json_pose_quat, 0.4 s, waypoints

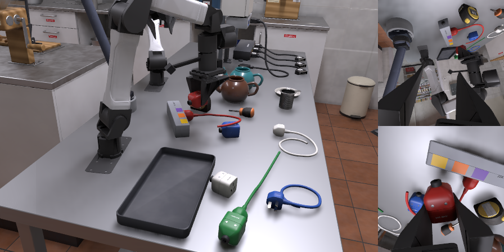R 283 -112 105, 7 -2 -100, -73 68 -7, 41. L 115 173 245, 19 -74 -64, 94 -6 34, 62. Camera 370 -1062 488, -10 89 -45, 99 13 3
{"right": {"position": [0.283, -0.112, 0.105], "rotation": [0.030, -0.398, 0.917, -0.022], "gripper": 0.041}, "left": {"position": [0.115, 0.173, 0.245], "rotation": [0.385, 0.706, 0.567, -0.178], "gripper": 0.062}}

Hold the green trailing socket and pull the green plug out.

{"right": {"position": [0.343, -0.211, 0.092], "rotation": [0.021, -0.584, 0.811, -0.027], "gripper": 0.031}, "left": {"rotation": [0.384, 0.706, 0.568, -0.178]}}
